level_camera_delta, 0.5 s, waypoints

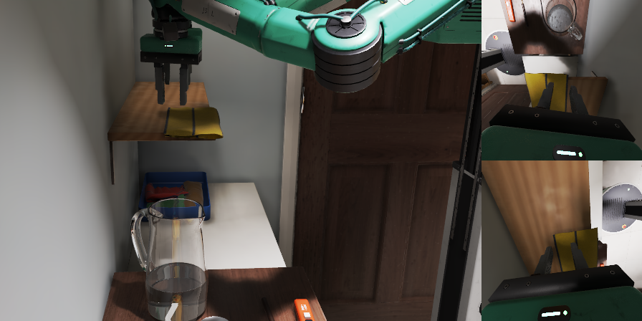R -147 192 1268, -2 100 0, 99 2 10, 37. L -131 194 1037, -1 100 8, -100 -2 7, 33. Base. Camera 618, 1 30 96, 100 -2 0

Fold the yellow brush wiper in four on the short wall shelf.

R529492506498500519503 L513504474529556519500 B500500500
